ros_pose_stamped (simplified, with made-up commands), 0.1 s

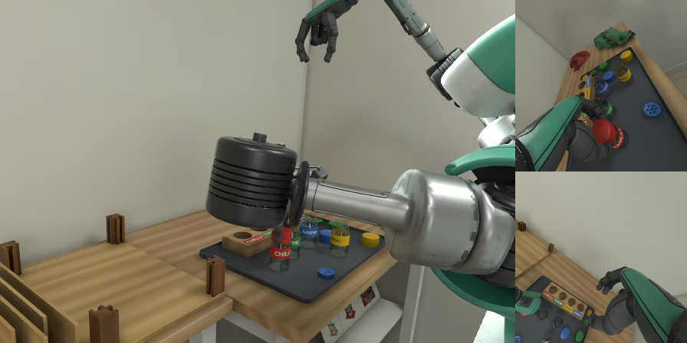R 512 -118 489, -1 -1 -100, 100 0 -1, 45, tips 15 17 124, 24 77 126, 6 77 126, -10 40 66, -21 39 59. L 486 6 92, 1 1 -100, -30 95 1, 36, tips 13 -18 124, 24 -68 124, 5 -70 123, -10 -43 56, -22 -42 51. Base. Camera 6 745 449, 59 -77 -24, -79 -62 5
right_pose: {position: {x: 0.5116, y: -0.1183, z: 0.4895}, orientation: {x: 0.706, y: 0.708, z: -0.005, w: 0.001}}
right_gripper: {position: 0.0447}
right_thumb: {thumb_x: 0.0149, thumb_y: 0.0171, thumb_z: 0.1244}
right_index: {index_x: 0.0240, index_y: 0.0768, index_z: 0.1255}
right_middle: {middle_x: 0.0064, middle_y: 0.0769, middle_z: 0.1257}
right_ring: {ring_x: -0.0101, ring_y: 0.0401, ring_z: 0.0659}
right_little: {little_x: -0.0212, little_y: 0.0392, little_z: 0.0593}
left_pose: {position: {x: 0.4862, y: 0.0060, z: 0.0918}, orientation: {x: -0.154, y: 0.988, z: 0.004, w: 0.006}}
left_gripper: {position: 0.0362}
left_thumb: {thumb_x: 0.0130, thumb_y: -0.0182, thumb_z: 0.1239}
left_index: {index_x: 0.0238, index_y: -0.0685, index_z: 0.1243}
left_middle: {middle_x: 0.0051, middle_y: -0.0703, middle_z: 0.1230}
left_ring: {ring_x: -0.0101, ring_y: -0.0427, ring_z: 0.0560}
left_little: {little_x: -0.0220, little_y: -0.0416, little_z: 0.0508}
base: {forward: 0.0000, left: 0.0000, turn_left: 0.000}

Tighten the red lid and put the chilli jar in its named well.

right_pose: {position: {x: 0.5150, y: -0.1195, z: 0.4881}, orientation: {x: 0.706, y: 0.708, z: -0.005, w: 0.000}}
right_gripper: {position: 0.0449}
right_thumb: {thumb_x: 0.0147, thumb_y: 0.0171, thumb_z: 0.1244}
right_index: {index_x: 0.0240, index_y: 0.0773, index_z: 0.1255}
right_ring: {ring_x: -0.0102, ring_y: 0.0400, ring_z: 0.0658}
right_little: {little_x: -0.0216, little_y: 0.0391, little_z: 0.0594}
left_pose: {position: {x: 0.4852, y: 0.0063, z: 0.0745}, orientation: {x: 0.081, y: 0.997, z: 0.005, w: -0.001}}
left_gripper: {position: 0.0214}
left_thumb: {thumb_x: 0.0202, thumb_y: -0.0632, thumb_z: 0.1070}
left_index: {index_x: 0.0212, index_y: -0.0485, index_z: 0.1180}
left_middle: {middle_x: 0.0052, middle_y: -0.0512, middle_z: 0.1168}
left_ring: {ring_x: -0.0105, ring_y: -0.0422, ring_z: 0.0566}
left_little: {little_x: -0.0217, little_y: -0.0416, little_z: 0.0507}
